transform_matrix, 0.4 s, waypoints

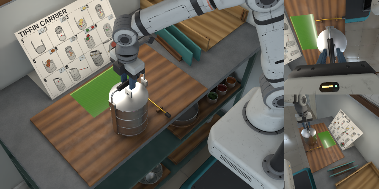R 426 329 249, 1 0 -100, -100 2 -1, 32. Base. Camera -125 806 1105, 44 -43 -79, -70 -71 0
matrix: -0.020 -1.000 0.011 0.426 -1.000 0.020 -0.003 0.329 0.002 -0.011 -1.000 0.249; gripper: 0.032
base: 0.000 0.000 0.000

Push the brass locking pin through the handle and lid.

matrix: -0.020 -1.000 0.012 0.426 -1.000 0.020 0.000 0.329 0.000 -0.012 -1.000 0.255; gripper: 0.040
